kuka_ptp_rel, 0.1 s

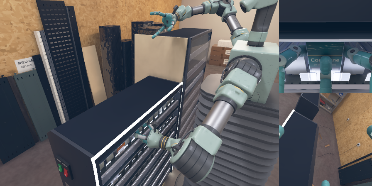R joints 145 36 -140 97 17 44 164, 525 -50 527, 23 93 -29, 97 -21 12, 142, tips 0 -82 147, 71 41 147, -71 41 147. L joints 23 68 -86 119 -44 -81 -93, 435 336 47, 100 -4 -9, 1 -87 50, 41, tips 0 37 146, 32 -20 149, 8 5 130. Torso joints 406. Camera 57 902 616, 48 -76 -45, -85 -53 0

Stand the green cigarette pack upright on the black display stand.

R: PTP_REL {A1 0.05, A2 0.02, A3 0.00, A4 0.07, A5 0.01, A6 -0.04, A7 0.01}
L: PTP_REL {A1 -0.98, A2 -1.09, A3 0.54, A4 -1.39, A5 -1.53, A6 -2.33, A7 1.58}
L: GRIP(26.2)
